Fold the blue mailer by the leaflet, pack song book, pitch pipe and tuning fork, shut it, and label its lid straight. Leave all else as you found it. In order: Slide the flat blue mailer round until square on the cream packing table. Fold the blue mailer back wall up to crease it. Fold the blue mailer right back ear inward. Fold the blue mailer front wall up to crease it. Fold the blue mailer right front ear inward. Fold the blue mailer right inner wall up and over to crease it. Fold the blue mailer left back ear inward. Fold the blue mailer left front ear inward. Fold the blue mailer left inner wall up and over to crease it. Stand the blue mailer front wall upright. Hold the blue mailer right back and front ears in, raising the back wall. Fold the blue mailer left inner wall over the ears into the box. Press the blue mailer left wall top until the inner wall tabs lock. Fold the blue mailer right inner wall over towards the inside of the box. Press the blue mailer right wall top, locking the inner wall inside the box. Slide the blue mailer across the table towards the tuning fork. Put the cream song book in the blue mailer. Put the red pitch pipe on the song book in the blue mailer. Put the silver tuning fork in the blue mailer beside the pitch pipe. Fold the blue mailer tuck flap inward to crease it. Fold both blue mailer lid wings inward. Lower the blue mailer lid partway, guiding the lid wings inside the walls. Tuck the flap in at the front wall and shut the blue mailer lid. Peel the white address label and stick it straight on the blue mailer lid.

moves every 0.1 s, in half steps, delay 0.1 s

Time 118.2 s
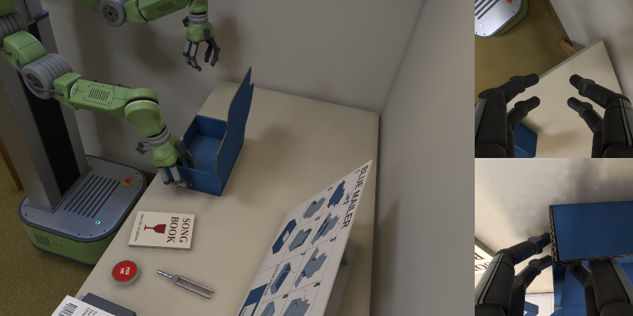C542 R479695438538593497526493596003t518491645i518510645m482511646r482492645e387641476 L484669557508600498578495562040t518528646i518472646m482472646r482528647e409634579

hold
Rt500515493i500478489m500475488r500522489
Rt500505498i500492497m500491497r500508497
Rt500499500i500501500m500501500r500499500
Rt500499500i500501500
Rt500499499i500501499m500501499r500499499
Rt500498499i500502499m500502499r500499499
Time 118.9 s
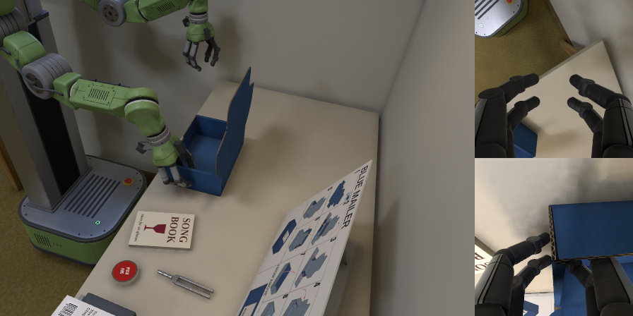C542 R479695439538593496526493596008t518489646i518512646m482513647r482489646e387641476 L484669557508600498578495562040t518528646i518472646m482472646r482528647e409634579

Rt500494500i500506500m500505500r500493500
Rt500488501i500514501m500513501r500485501
Rt500484501i500517501m500516501r500482501
Rt500482501i500518501m500518500r500481501
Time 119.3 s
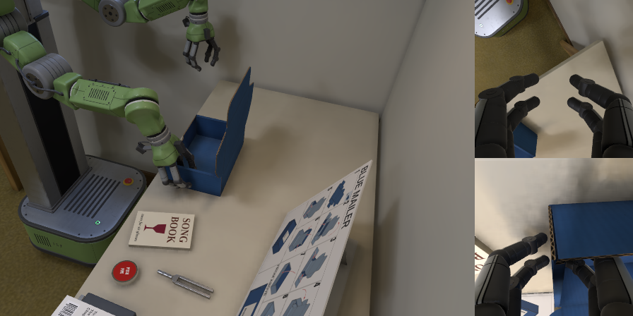C542 R479695439538593496526493596021t518482646i518518646m482518646r482483646e387641476 L484669557508600498578495562040t518528646i518472646m482472646r482528647e409634579

Rt500482500i500518500m500517499r500482500
Rt500482500i500518500m500518500r500482500
Rt500483500i500519500m500518500r500482500
Rt500483500i500519500m500518500r500482500
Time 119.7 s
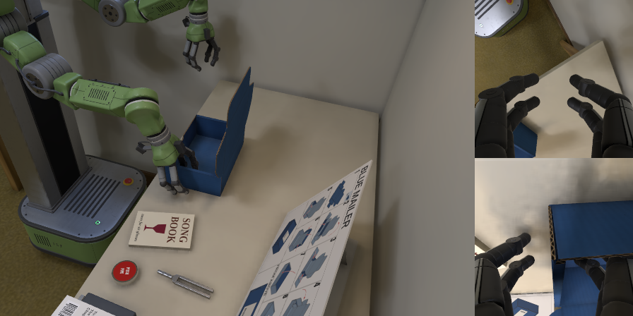C542 R479695439538593496526493596066t518459647i518541647m482540647r482460647e387641476 L484669557508600498578495562040t518528646i518472646m482472646r482528647e409634579

Rt500483500i500518500m500518500r500482500
Rt501485500i500518499m500518499r500482499
Rt501488500i500513499m500515499r500485499
Rt500490500
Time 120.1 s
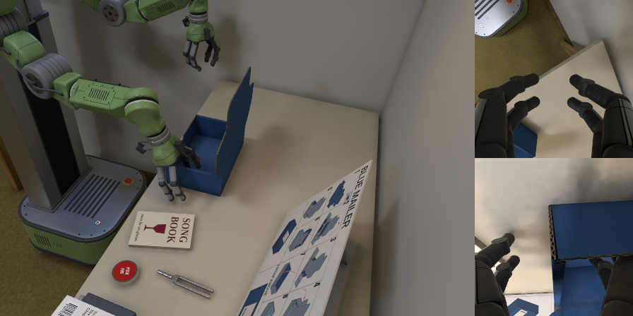C542 R479695439538593496526493596111t518437647i518564647m482563647r482437647e387641476 L484669557508600498578495562040t518528646i518472646m482472646r482528647e409634579

Rt500495500i500503500m500504500
hold
Rt500501500
hold
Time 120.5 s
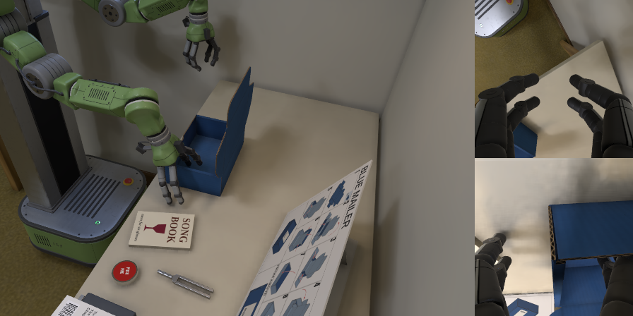C542 R479695439538593496526493596126t518428647i518572646m482572646r482428646e387641476 L484669557508600498578495562040t518528646i518472646m482472646r482528647e409634579

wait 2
R498494500
R498476500
R498456500
R500438500
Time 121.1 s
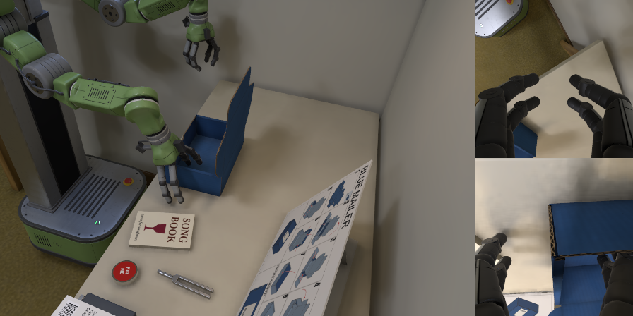C542 R479693438538593496526493596126t518429647i518572646m482572646r482428646e387640476 L484669557508600498578495562040t518528646i518472646m482472646r482528647e409634579

R500426502
R498414500
R492412500500498502500
R458440496500492510500
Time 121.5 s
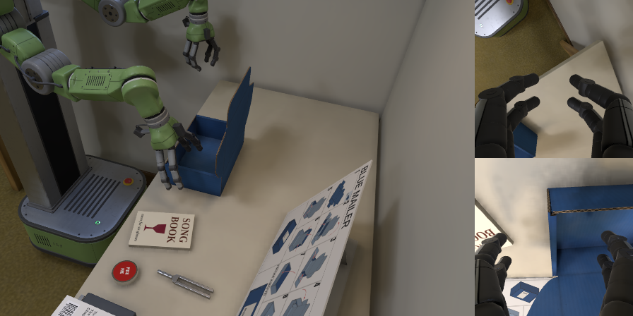C542 R479679439538592496526493596126t518429647i518572646m482572646r482428646e388636476 L484669557508600498578495562040t518528646i518472646m482472646r482528647e409634579

R420476493499486521500 L498498500
R399498490498484527500
R397500490499484529500
R395500491499484531500
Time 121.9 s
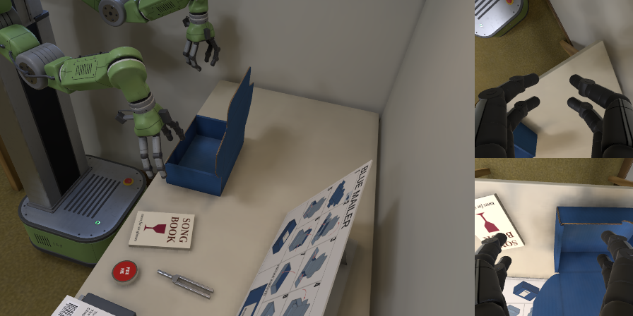C542 R466671437528596498519496598126t518429647i518572646m482572646r482428646e385633476 L484669557508600498578495562040t518528646i518472646m482472646r482528647e409634579

R395502491499482531500e474492504
R395504491499482529500
R403502491500484527500
R437502495500490518500
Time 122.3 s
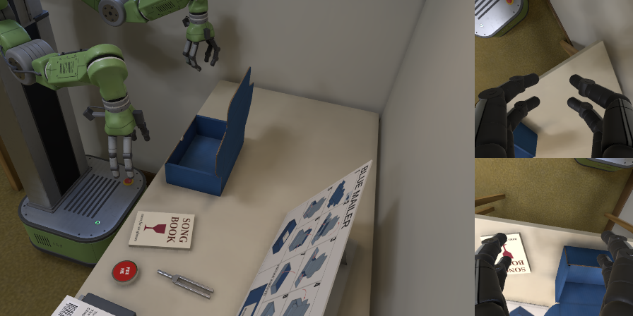C542 R444671436508600500508500600126t518429647i518572646m482572646r482428646e378631478 L484669557508600498578495562040t518528646i518472646m482472646r482528647e409634579

R475502498
hold
R498500500
R499500502500500502500 B501499500
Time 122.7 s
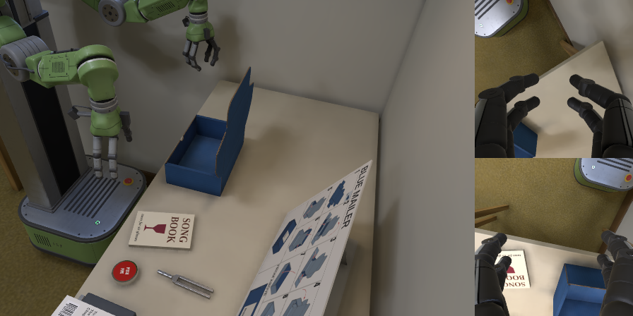C542 R436671435501600500503500600126t518429647i518572646m482572646r482428646e376630478 L484669557508600498578495562040t518528646i518472646m482472646r482528647e409634579

B507496500
R498498500 B518490500
B530482500
B541476500
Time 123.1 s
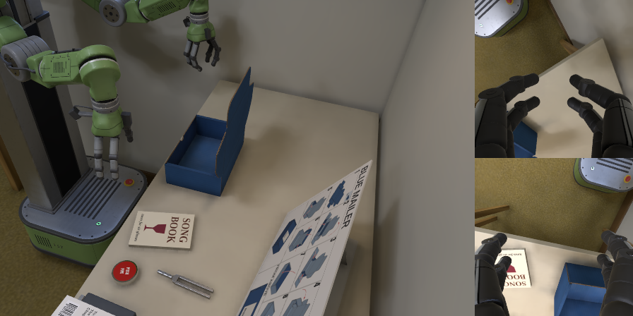C542 R437671434500600500504500600126t518429647i518572646m482572646r482428646e378630476 L485668555509600497578495562040t518528646i518472646m482472646r482528647e412634576

B548472500
B553469500
B552469500
B548471500
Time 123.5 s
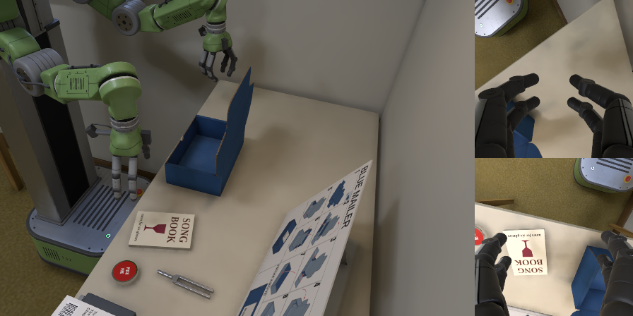C542 R453671416500600500504500600126t518429647i518572646m482572646r482428646e393630459 L501669538508600498578495562040t518528646i518472646m482472646r482528647e427634560

B542475500
B533481500
B520488500
B508495500
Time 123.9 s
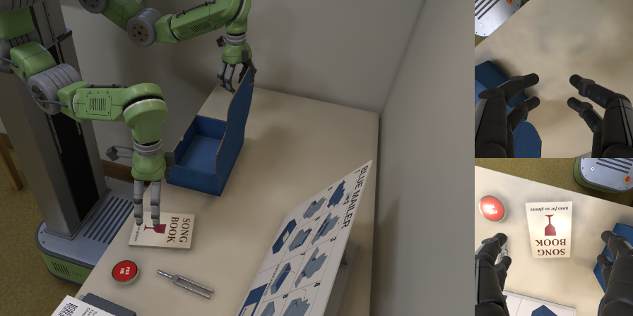C542 R467672400499600501503499600126t518429647i518572646m482572646r482428646e407630444 L515669522508600498578495562040t518528646i518472646m482472646r482528647e440634545

hold
hold
hold
hold
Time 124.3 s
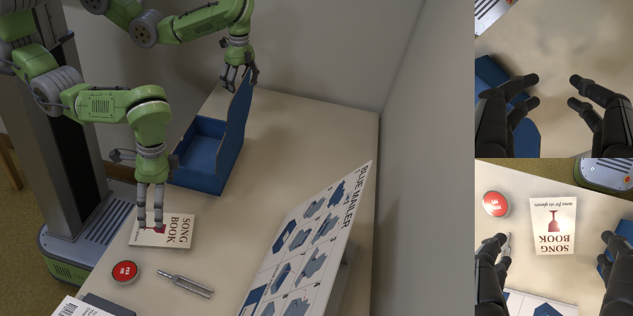C542 R468671400500600500503500600126t518429647i518572646m482572646r482428646e408630443 L516668521509600498578495562040t518528646i518472646m482472646r482528647e442634543

hold
hold
hold
hold
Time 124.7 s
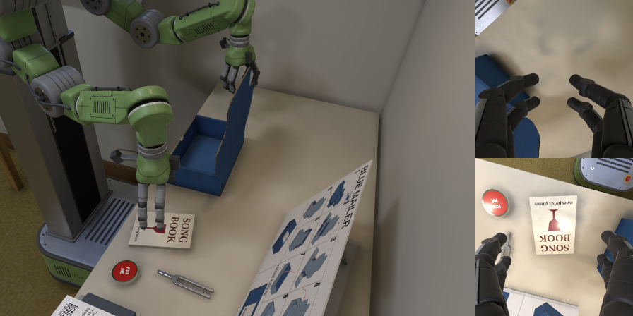C542 R469672399499600500503500600126t518429647i518572646m482572646r482428646e409630442 L517669520508600498578495562040t518528646i518472646m482472646r482528647e442634543

hold
R499502502
R500520502
R500538502
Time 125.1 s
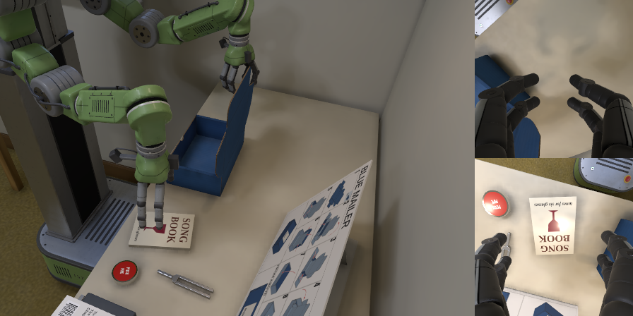C542 R469671399500600500503500600126t518429647i518572646m482572646r482428646e409630442 L516668521508600498578495562040t518528646i518472646m482472646r482528647e442634543

R501546504
R499544504500500498500
R499526504
hold
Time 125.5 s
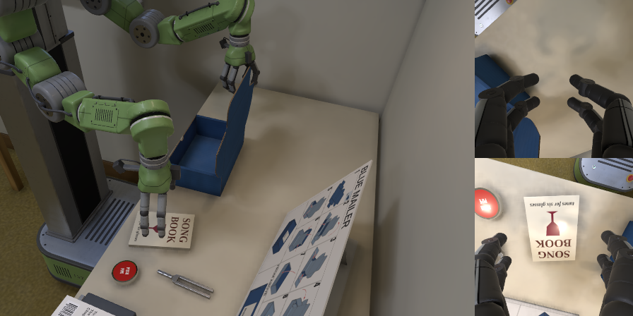C542 R469680400500600500503500600126t518429647i518572646m482572646r482428646e408635443 L517669521508600498578495562040t518528646i518472646m482472646r482528647e442634543

hold
R498500500
R498504500
R502526500
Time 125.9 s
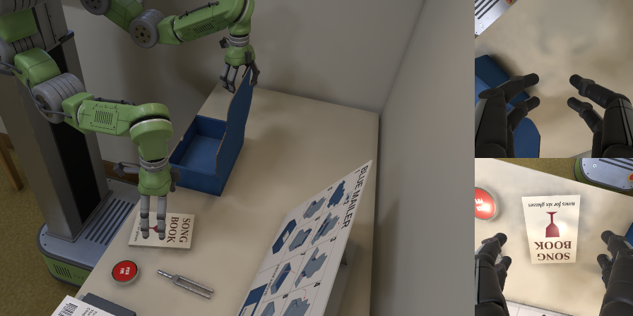C542 R469682400500600500503500600126t518429647i518572646m482572646r482428646e407635443 L516669521508600498578495562040t518528646i518472646m482472646r482528647e442634543

R503550497
R501564498500498500500
R500564500
R499554502
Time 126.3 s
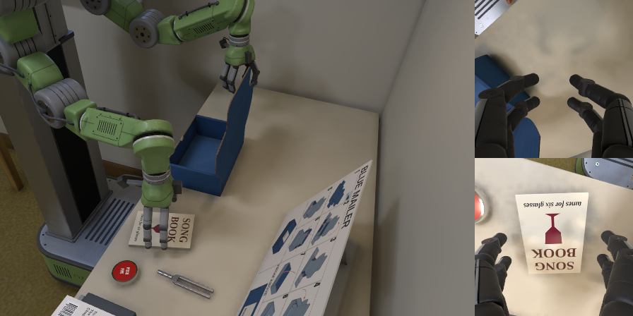C542 R470692400500600501503499600126t518429647i518572646m482572646r482428646e408639443 L516669521508600498578495562040t518528646i518472646m482472646r482528647e442634543

R499538502
R498518500
hold
hold
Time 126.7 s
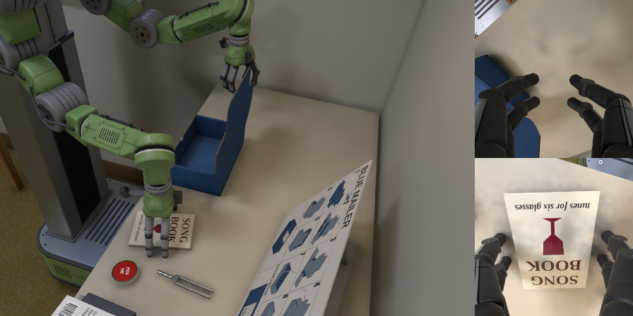C542 R470699400500600500503500600126t518429647i518572646m482572646r482428646e407642444 L516669521508600498578495562040t518528646i518472646m482472646r482528647e442634543

Rt500502499i500497500m500497500r500504500
Rt500505499i500494500m500495500r500506500
Rt500505500m500495500r500506500
Rt500504500i500495500m500495500r500506500
Rt500503500i500494500m500495500r500506500
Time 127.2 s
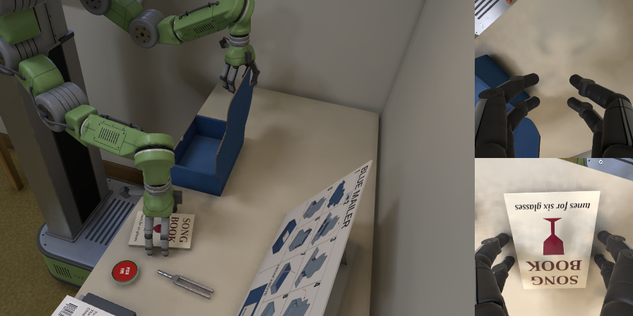C542 R470699400500600500503500600117t518433646i518566646m482567646r482434646e407642444 L516669521508600498578495562040t518528646i518472646m482472646r482528647e442634543

Rt500503500i500494500m500495500r500506500
Rt500503500i500494500m500495500r500507500
Rt500503500i500494500m500495500r500507500
Rt500503500i500494500m500494500r500507500
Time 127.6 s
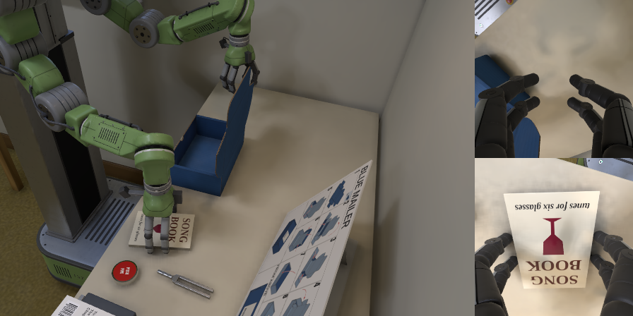C542 R470699400500600500503500600107t518437646i518560646m482561646r482440646e407642444 L516669521508600498578495562040t518528646i518472646m482472646r482528647e442634543

Rt500504500i500499500m500494500r500501500
Rt500504500m500499500r500501501
Rt500504500
Rt500503501i500491501m500491501r500511501
Rt500510501i500479501m500479501r500522501
Rt500518502i500468500m500469500r500531500
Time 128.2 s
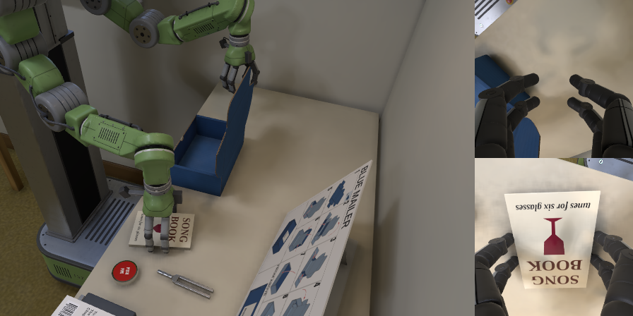C542 R470699400500600500503500600102t518441646i518559646m482559646r482442646e407642444 L516669521508600498578495562040t518528646i518472646m482472646r482528647e442634543

Rt500519501i500468500m500468500r500532500
R498502500m500469500
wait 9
R498498500
R498480500
R498462500
R498466500
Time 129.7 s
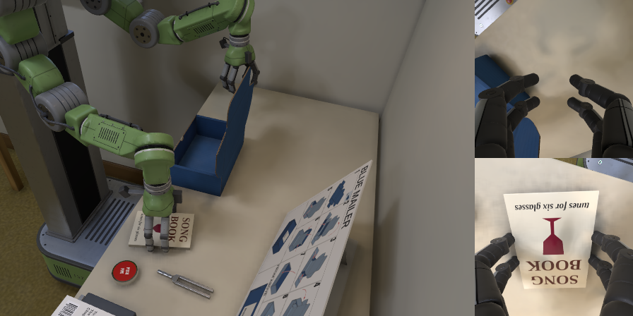C542 R470698400500600500503500600099t518442647i518557646m482557646r482442646e407642444 L516669521508600498578495562040t518528646i518472646m482472646r482528647e442634543

hold
hold
hold
R500450500
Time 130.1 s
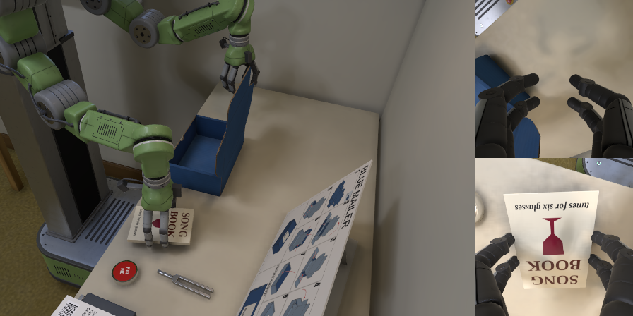C542 R470694400500600500503500600099t518442647i518557646m482557646r482442646e407640444 L516669521508600498578495562040t518528646i518472646m482472646r482528647e442634543

R498404500
R496390507500490500500
R491410521500478500500
R491442539500460500500
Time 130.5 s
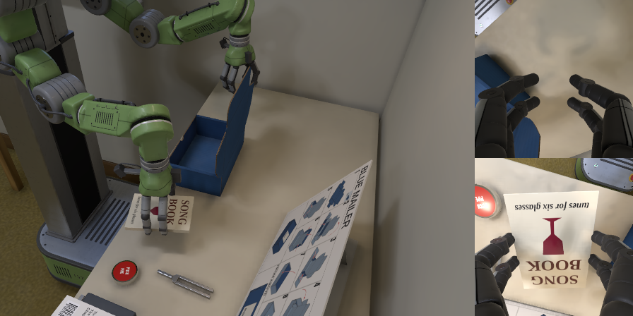C542 R469679400500600500501500600099t518442647i518556646m482557646r482442646e408634443 L516669521508600498578495562040t518528646i518472646m482472646r482528647e442634543

R494472559500446502500e481482523 Le502502500
R510492584500440502500e482486527 Le502504500
R525500603500442500500
R534502613500444500500
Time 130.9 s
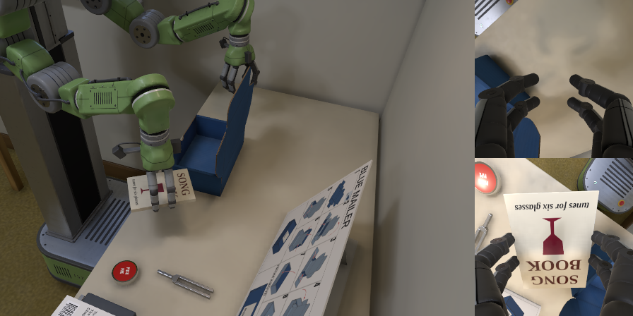C542 R470671412500600499467501594099t518442647i518556646m482557646r482442646e404630448 L516668521508600498578495562040t518528646i518472646m482472646r482528647e442634543

R536500615502444500500
R534502615502444500500
R534502615502446500500
R536502615502446500500
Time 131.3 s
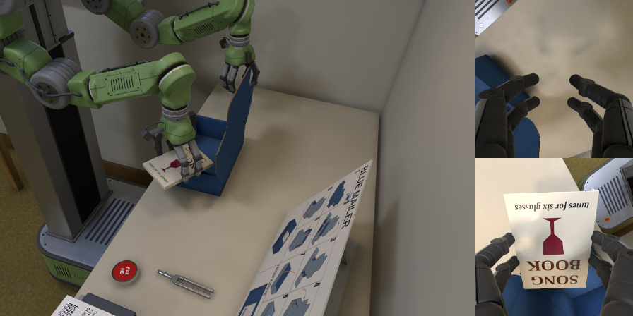C542 R477672435500600499432501573099t518442647i518556646m482557646r482442646e405630452 L517669521508600498578495562040t518528646i518472646m482472646r482528647e442634543

R536500615502444500500
R536500615502444500500
R533500609502448500500
R521500571502468500500
